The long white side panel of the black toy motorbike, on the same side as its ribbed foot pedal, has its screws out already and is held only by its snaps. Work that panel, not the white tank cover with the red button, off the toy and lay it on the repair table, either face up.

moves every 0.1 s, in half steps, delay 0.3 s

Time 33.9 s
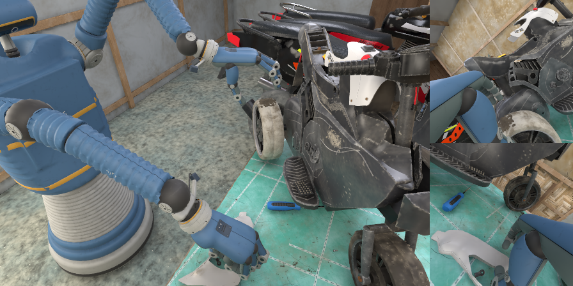C537 R502690353501600500595499468031t529536679i529617683m511570618r482565605e373579393 L533619480542591500409542499115t526496698i537355700m507355700r478354694e410506544

R461396510495500481500
R455400514494498478500
R450398516492498477500
R445398518492498477500
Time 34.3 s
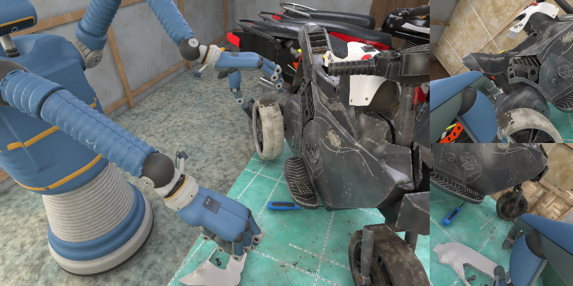C537 R498668354508600497594491468031t529536680i529615682m511570619r482565607e368553395 L534622481543590500410543498115t526496698i537355700m507355700r478354694e412508543

R442398519494498478500
R440404519495500481500
R439408518495500481500
R442418519496498483500
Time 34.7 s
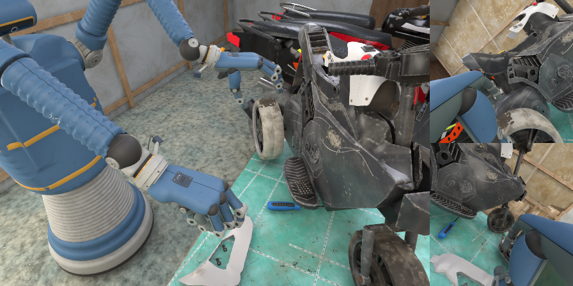C537 R489646358529595489590469470031t529535680i529615682m511570619r482565607e352525397 L534622481543590501410543498115t526496698i537355700m507355700r478354694e412508543

R447428517497498486500
R457444515498498490500
R465456511499498493500
R478472506
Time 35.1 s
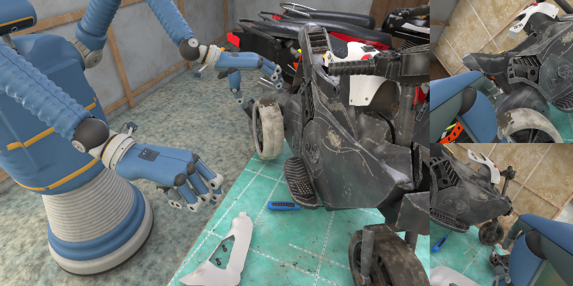C537 R480631361542590485585456471031t529535680i529615682m511570619r482565607e343514398 L534622481543590501410543498115t526496698i537355700m507355700r478354694e412508543

R488484502
R496496500502500501500
hold
hold
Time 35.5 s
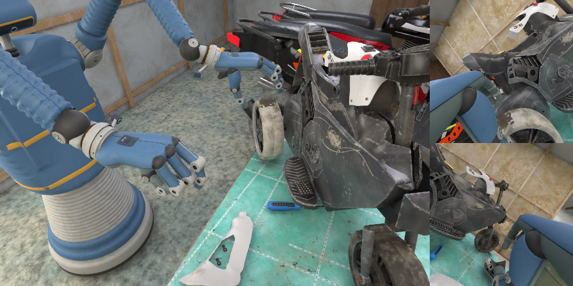C537 R473622363548586483582449473031t529535680i529615682m511570619r482565607e335507398 L534622481543590501410543498115t526496698i537355700m507355700r478354694e412508543

hold
hold
R498496499
L496494500
R500498500
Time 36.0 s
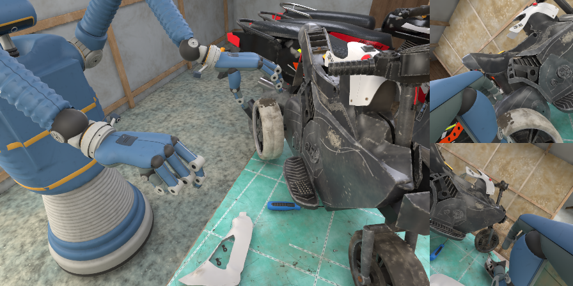C537 R473622363548586484582450472031t529535680i529615682m511570619r482565607e335507398 L534622481543590501410543498115t526496698i537355700m507355700r478354694e412508543

hold
hold
hold
Rt502501500i500501500m500500501
Rt524513503i500520505m499501516r500499504
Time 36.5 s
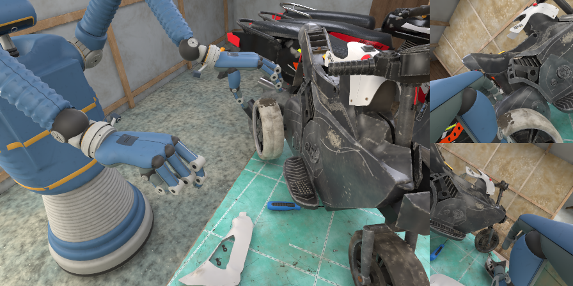C537 R473622363548586484582450472031t529535680i529615682m511570619r482565607e335507398 L534622481543590501410543498115t526496698i537355700m507355700r478354694e412508543

Rt562540496i502556506m497527560r499504536
Rt576570476i506594483m496603576r494556580
Rt554590452i515585468m498656533r489639560
Rt506590440i514551469m500639477r490651510
Rt479560459i511517485
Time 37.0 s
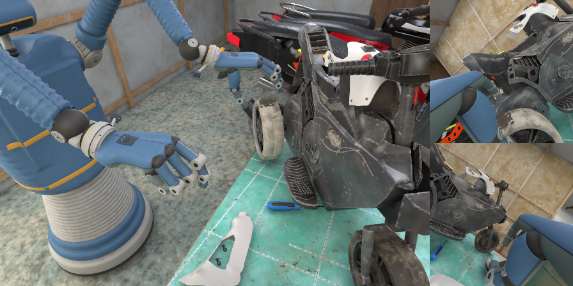C537 R473622363548586484582450472034t576560682i530657690m508582666r481564633e335507397 L534622481543590501410543498115t526496698i537355700m507355700r478354694e412508543

Rt478528482i505505494r499530479
Rt489509495m501506494r499513487
R496488500504500500500t496502500 L501502498
R491460505513500495500t499500501r500506494 L512520498
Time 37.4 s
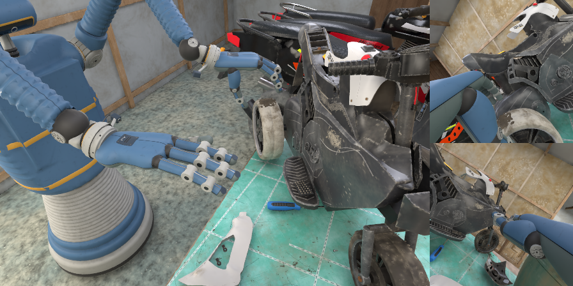C537 R474622363548586484581449472047t599661619i546727656m507742666r470721666e335507397 L534622481543590501410543498115t526496698i537355700m507355700r478354694e412508543

R486428512524498490500 L522540500
R485408520531498487500t499500501 L528554501503500499500
R490404528538498486500t500500501 L528556501
R498408536541498485500t498501500 L528556501
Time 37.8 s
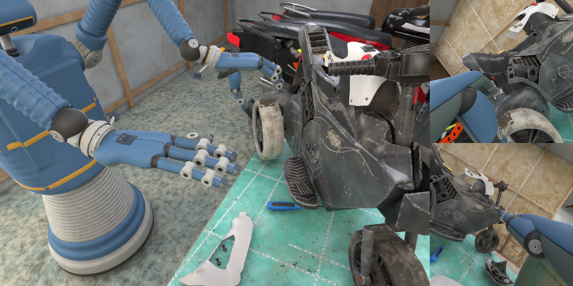C537 R473618364550586488581449470046t594665618i547729654m508745662r469731656e329505393 L536624480543590501410543498115t526496698i537355700m507355700r478354694e414510542

R505412539541496485500 L525554502
R512418544539496484500 L523544503
R517422548540496482500 L516532502t500493500i500505500m500506500r500505500
R522430552540498482500 L508514501t500487500i500512500m500512500r500511500
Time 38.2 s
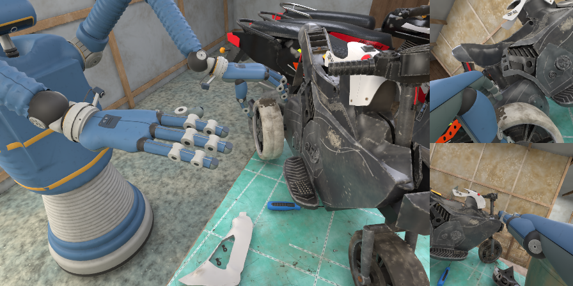C537 R472603370556582505577450460046t594665618i547729654m508745662r470731656e319503384 L541634481543590502410543499115t526496698i537355700m507355700r478354694e420517539

R527434555540498482500t501499500 Lt500487500i500512500m500512500r500511500
R533440557540496482500 L498496499t500501501i500511500m500512500r500511500
R539448557540496482500t499500500 Li500512500m500512500r500511500
R544452557540498482500 Lt501502500i500512500m500513500r500512500
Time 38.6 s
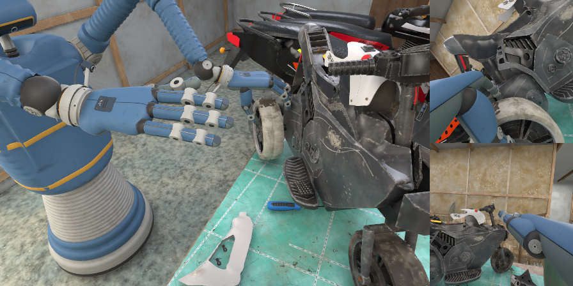C537 R476589380564572525572454448045t593665618i547729654m508745662r470731656e312505374 L544642481543590502410543499104t526491698i537361700m507361700r478359694e424522538

R547456558540498482500 Li500499500m500500499r500506500
R548460561541498480500 Lt501488500i500501499m500498499
R553464561539498479500 Lt501473499i500508498m500501498
R555468560539498479500 Lt502458496i500519497m501509498
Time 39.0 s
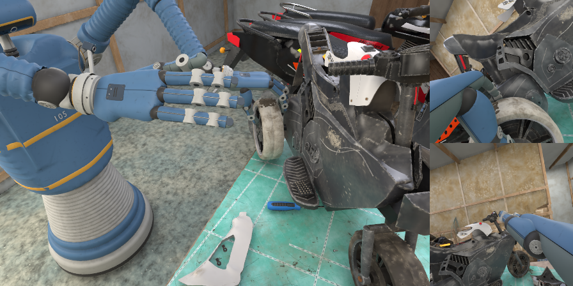C537 R485577393571555544568463437046t592665618i547729654m508745662r470731656e316515365 L545642481543590502410543499088t526493698i537378700m507379700r478376694e424522538

R559472557540498482500 Lt502460496i500516498
R560476555540498482500 Lt503457493i499523496m500513498r500505499
R560478553541498480500 Li499524496m500513499r500510499
R562480549541498480500 Lt503457493i499524496
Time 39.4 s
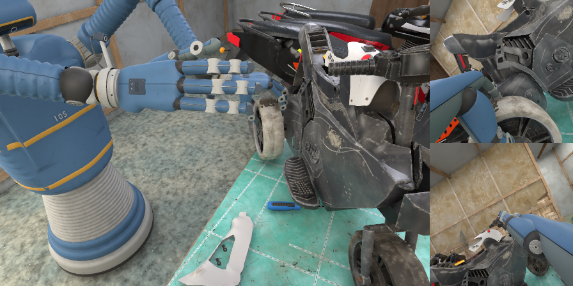C537 R495570403575537554565471430045t592665618i547729654m508745662r470731656e323524361 L544642481543590502410543499078t526484698i537381699m507379698r478376694e424522538

R563484546541500480500
R567484541538500481500 Lr500505499
R573486539533500483500
R584482533
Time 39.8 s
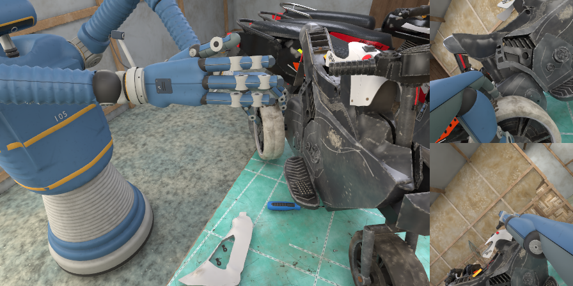C537 R509564415577512563564484425045t592665618i547729654m508745662r470731656e340544359 L544642481542591502409542499075t526484698i537382699m507384699r478383694e424522538

R589478526
R583476513
R572482498
R556486486 L500492500500498496500t503455492
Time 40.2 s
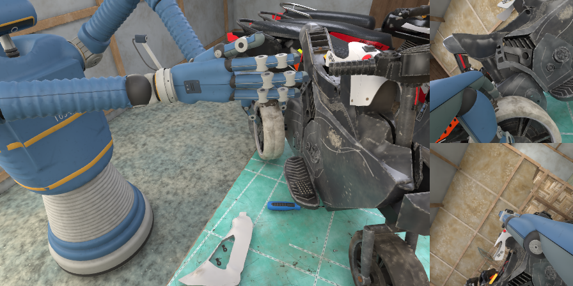C537 R522561421576495564564492423045t592665618i547729654m508745662r470731656e351555364 L544642481542591501409542499075t526484698i537383699m507384699r478383694e424522538

R539490484
R517492490
hold
R496498500
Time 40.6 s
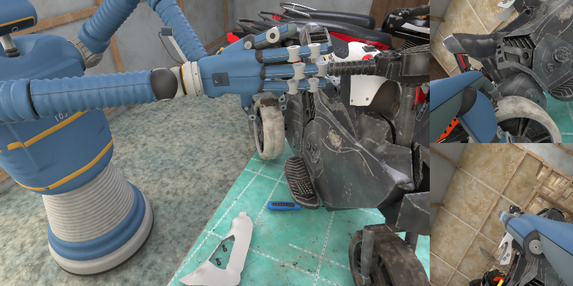C537 R539557421576494565565492424045t592665618i547729654m508745662r470731656e362562377 L544642481542591501409542499075t526484698i537383699m507384699r478383693e424522538

hold
hold
R491494490
R480488475
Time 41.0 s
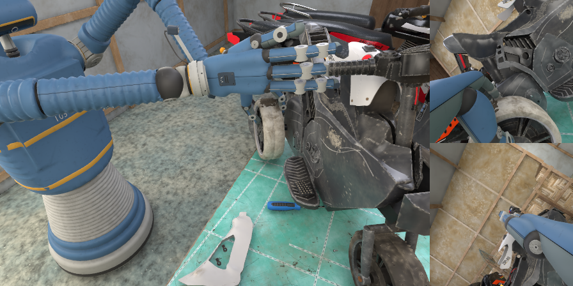C537 R540556420577494564563492423045t592665618i547729654m508745662r470731656e363561378 L544642481542591501409542499075t526484698i537383699m507384699r478383694e424522538

R474482459501502498500
R472478447
R475478444m500503496
R479478446500502500500 L499492502t503456493i500521496m500509497
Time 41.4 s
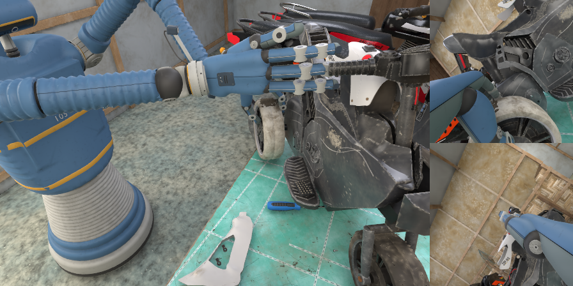C537 R540556419577494564563492423044t592665618i547729654m508743665r470731656e362561377 L544642481542591501409542499075t526484698i537383699m507384699r478383693e424522538

R485478448m501504494
R488480452m501505493
R490484466m501505494
R492490482m501503497
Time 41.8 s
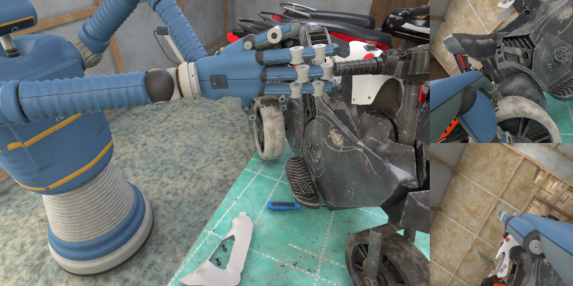C537 R536553410577493563563493423044t592665618i547729654m507741666r470731656e357559370 L544642481542591501409542498075t527484698i537383699m507384699r478384693e424522538

L498492499
Rm502504496
hold
R484496496m502505495 L505492498500502496500
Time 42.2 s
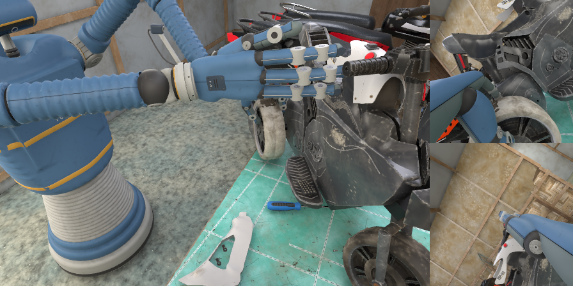C537 R535552405577493563563493423044t592665618i547729654m507743664r470731656e355559369 L544642481542591501409542498075t527484698i537383699m507384699r478384693e424522538

R458500496m502506494 L524492495500504496500
R429506494m502505494 L547492491500508496500
R405512495498502499500m502505493 L566492486502510494500e537554494
R393518497m500498502 L574492483500512494500e540558493
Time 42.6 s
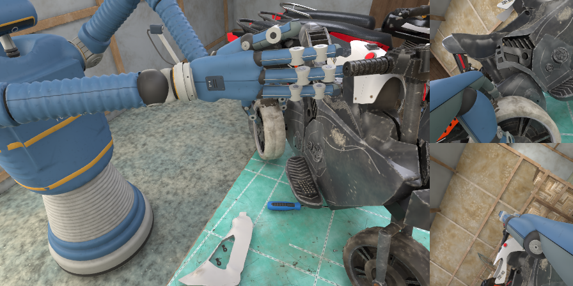C537 R532552405578493563562493422046t592665618i547729654m508745662r470731656e353558367 L545642480542591501409542499075t527484698i537383699m507385699r478385693e424522538

R389520497m499499500 L574492483499512493500e539562490
R390520494m498499500 L576492484499512493500e538564487
R391520487m499499500 L574492483499512493500t501457493r500502500
R391522485m499499500 L571492480499512491500
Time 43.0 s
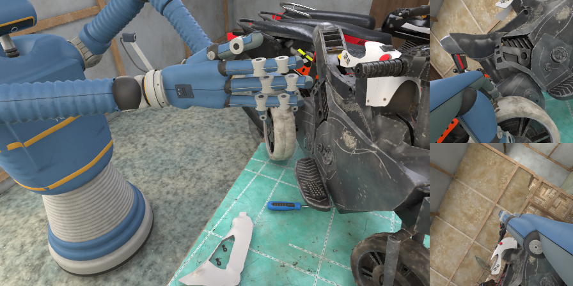C537 R516555403580493559559493419045t592665618i547729654m509744664r470731656e343553358 L557642478541591499409541504074t527484698i537383699m507385698r478385693e428527537

R391526481m500506493 L570494477498510490500
R394526480m500508490 L568494467498508488500t501459494i499519496r500502500
R397526477 L558494455500506489500t501460494m501507498
R401524477m500499500 L540494439500504489500t502461494
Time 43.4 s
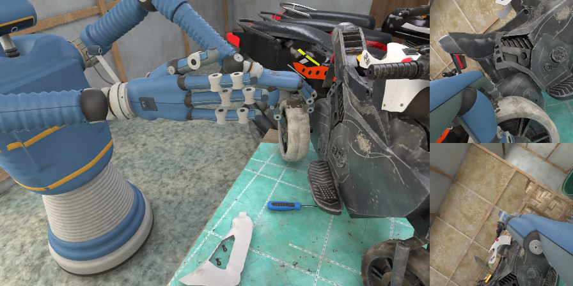C537 R493562399580494559559493419041t592665618i547729654m508737672r470731656e324553343 L572642474539592495409539512073t526484698i537383699m507385698r478385693e434538533

R411522479 L519492421498500490500t503462494i500518496
R425518482m500506492 L503492415498494490500
R441514484 L491490412498492490500
R455510488 L485490416496492488500
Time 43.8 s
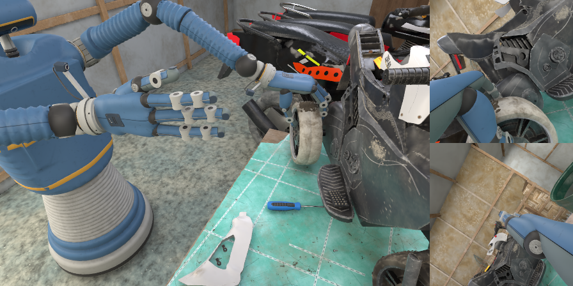C537 R475567395580494560560493420041t592665618i547729654m508736674r470731656e309556333 L580643464539592495409539515073t524483698i537383699m507385698r478385694e436548525

L483490430496494490500
R486498503 L485488448t507463495
Rm500499500 L492488473
Rm500505493 L498488490t507462495i499521496m500510498r501504499
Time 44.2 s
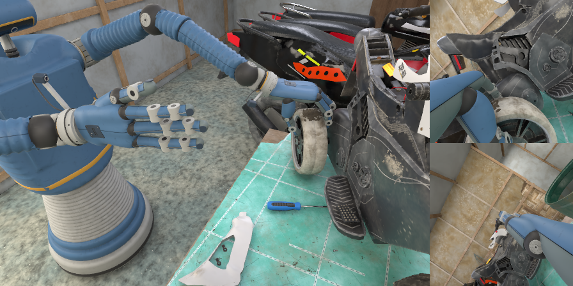C537 R467570392579493561561493421043t592665618i547729654m508740669r470731656e301559330 L578643451540592497409540511074t522482698i537382699m507384699r478384694e436553518

hold
L500488500
R497496501
L500488500498498490500
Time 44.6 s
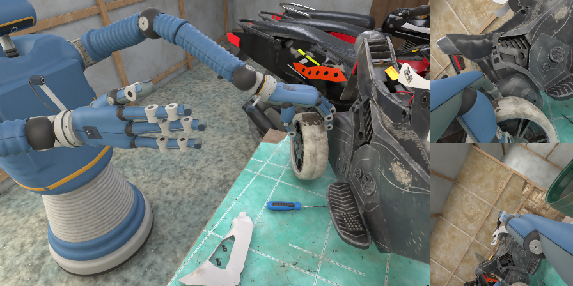C537 R466570392578493562562493421042t592665618i547729654m508738671r470731656e300560329 L576643446540592498409540510074t524482698i537382699m507384699r478384694e435556514

Rm500499500 Lt507463495i499520496m500509497
Rm500505493 L504488502
L510488502495500491500
Rm500508490 L516488504495502491500
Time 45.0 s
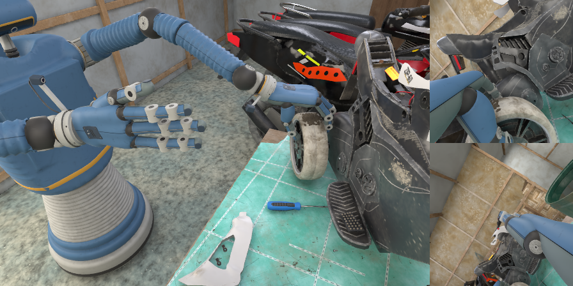C537 R466570392578493562562493422043t592665618i547729654m508740669r470731656e300560329 L576643446540592498409540510074t524482698i537382699m507384699r478384694e435555514

R499496502 L524490505496502490500t508463495i500519496m500508498r500503500
Rm500499500 L529490508498504490500t508461495i500519496
Rm500505493 L531490509
L531490509496504490500r500503499
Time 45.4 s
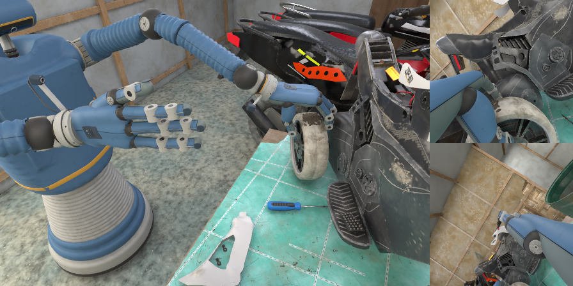C537 R466570392578493562562493422043t592665618i547729654m508740669r470731656e300560329 L578643446539592497409540512074t525483698i537383699m507385698r479385694e436558515

L530490510
L527490509496502490500
Rm500499500 L522490509
Rm500505493 L518490508498500490500
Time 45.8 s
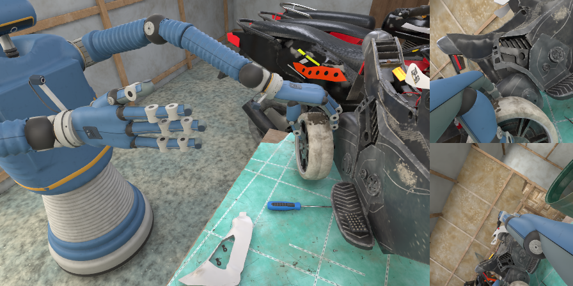C537 R466570392578493562562493422042t592665618i547729654m508739670r470731656e300560329 L582643446539592495409540515074t526483698i537383699m507385699r478386694e438562517

L514490508498500490500
L510492506t505462495
hold
Rm500499500
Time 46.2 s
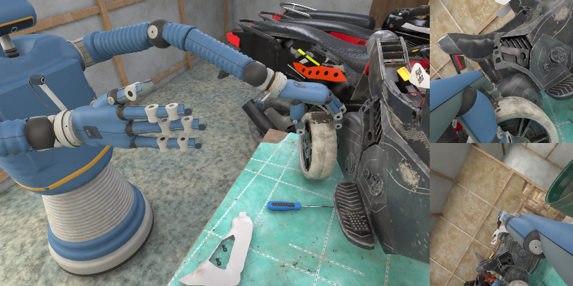C537 R466570392578493562562493422042t592665618i547729654m508738671r470731656e300560329 L585642447539592494410540516074t527484698i537383699m507385699r478386694e440566518

Rm500505493
R499496502
R518490499 L492492503499496491500
R546482498500502500500 L476492501499492491500
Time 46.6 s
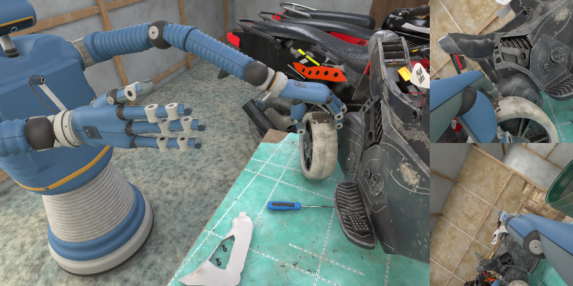C537 R466570392578493562562493422041t592665618i547729654m508736673r470731656e300560329 L586642447539592494410540516074t527484698i537383699m507385699r478386694e440567519

R574474494m500499500 L458492498498490490500
R590470492500504500500m500505493 L442492498499488491500
R595468490500506500500 L434490498499486493500
R598468489500508500500 L432490498500486494500
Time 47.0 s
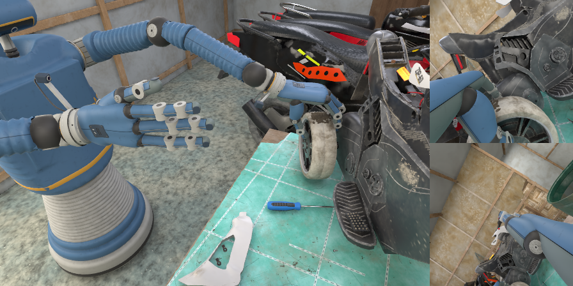C537 R472568392578493562562493422043t592665618i547729654m508740669r470731656e303559330 L584643447540592494410540514074t526483698i537382699m507384699r478384694e439564518

R600468489 L432490498501486492500e460466449
R602468490500510500500 L433490500501486492500e460472449
R601470492500512500500m500499500 L432490502501486492500
R600472494m500505493 L433490505503486493500
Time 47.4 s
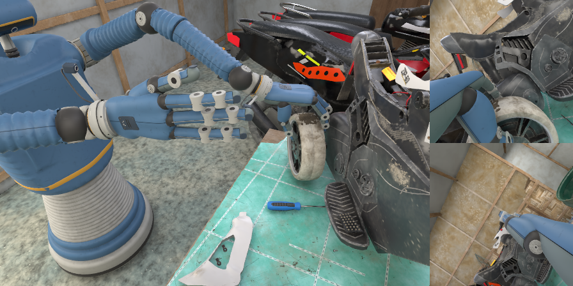C537 R491563390578493562561493421043t592665618i547729654m508740669r470731656e316558336 L572642446540591496409541507074t525483698i537382699m507384699r478384694e433551514

R599474496500512500500 L433492505503486493500
R597478497500512500500 L433492505503486493500
R585482498500514500500 L432492507503488493500
R574486500 L434492507503488493500
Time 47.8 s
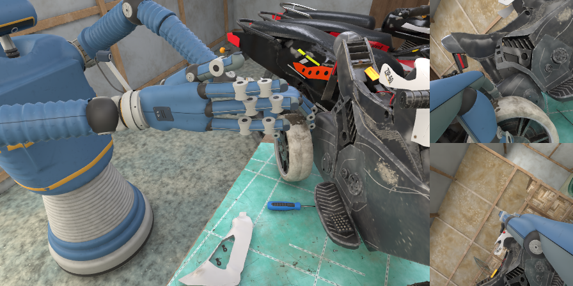C537 R511558388579494560560492420042t592665618i547729654m508738671r470731656e332557346 L560642447541591499409541501074t526483698i537382699m507384699r478384694e425541509

R560488501502512501500m500499500 L442492509503488493500
R548490500m500505493 L454492507
R530496501 L472492506505494493500
Rm500508490 L486492503
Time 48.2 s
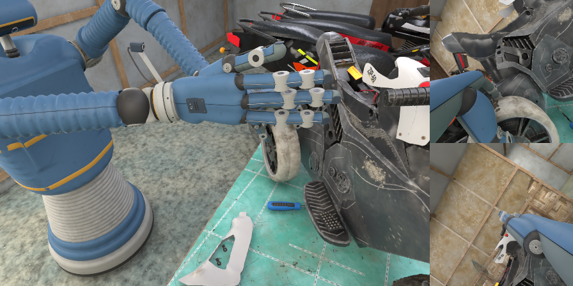C537 R528556387581494558558492419043t592665618i547729654m508740669r470731656e346559358 L549642448541591501409541495074t526483698i537382699m507384699r478384694e418534506

R500498500 Lt505462495i499521496m500510497
hold
Rm500499500
Rm500505493
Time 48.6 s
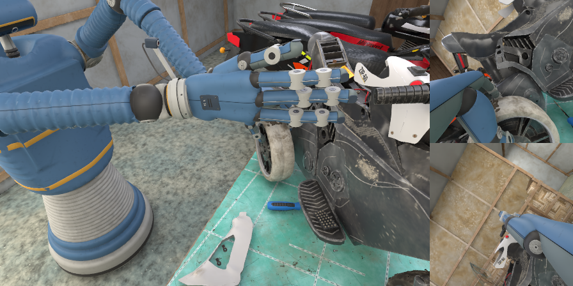C537 R534556387583494555555493417043t592665618i547729654m508740669r470731656e352559364 L544642449540591503409540493074t527482698i537382699m507384699r478384694e415531505

hold
R494494500
Lt504463495r500504499
Rm500499500
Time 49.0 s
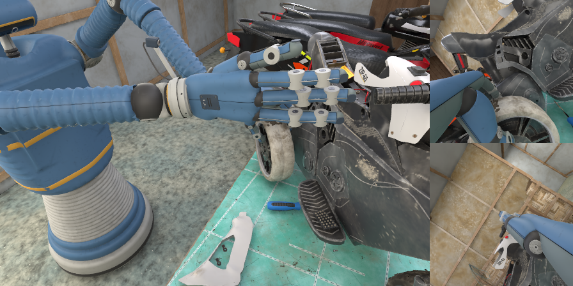C537 R534556387583494555554493416042t592665618i547729654m508738671r470731656e352559365 L544642449540591503409540493074t527482698i536382699m507384699r478384694e415531505

Rm500505493
hold
hold
R515500515
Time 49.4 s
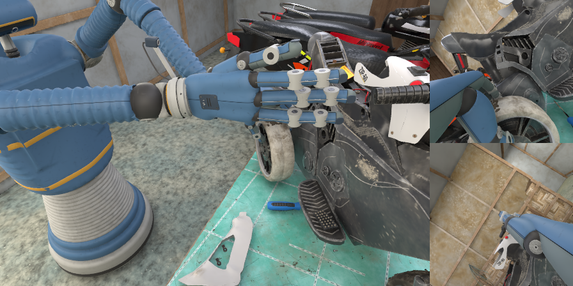C537 R534555387584494555554493416041t592665618i547729654m508736673r470731656e352558365 L544642449540591503409540493074t527482698i536382699m507384699r478384694e415531505

R534502527m500499500
R553506533500498500500m500505493
R559502524
R554496511501502498500
